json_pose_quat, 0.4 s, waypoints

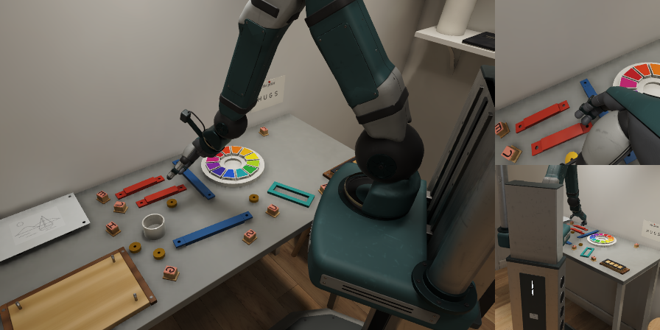R 546 -29 101, 51 54 -67, 32 -84 -43, 76, tips 15 1 124, 21 93 125, 4 92 125. Base. Camera 105 580 672, 29 -75 -60, -92 -38 3
{"arm": {"position": [0.546, -0.029, 0.101], "rotation": [0.267, -0.910, -0.084, -0.307], "gripper": 0.076, "thumb": [0.015, 0.001, 0.124], "index": [0.021, 0.093, 0.125], "middle": [0.004, 0.092, 0.125]}, "base": [0.000, 0.000, 0.000]}

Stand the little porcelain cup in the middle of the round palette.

{"arm": {"position": [0.538, 0.071, 0.090], "rotation": [0.194, -0.856, -0.370, -0.305], "thumb": [0.016, 0.001, 0.124]}}
